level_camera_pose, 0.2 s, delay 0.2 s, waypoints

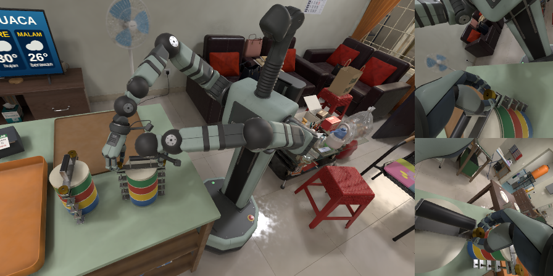R -218 597 471, 1 100 0, -30 0 -96, 20, tips 12 24 104, 20 56 105, 5 56 105, -8 35 48. L -75 597 503, 0 100 1, -11 1 -99, 19, tips 14 -24 104, 20 -55 105, 5 -56 105, -9 -36 48. Base. Camera 810, 10 67 73, 99 -15 0
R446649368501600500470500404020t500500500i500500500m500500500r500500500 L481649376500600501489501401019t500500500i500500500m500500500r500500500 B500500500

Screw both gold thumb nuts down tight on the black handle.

R446649368501600501471501404004t502507499i500499500m500494498 L481649376500600501489501401003t497496499i499504499m500503499r500501501
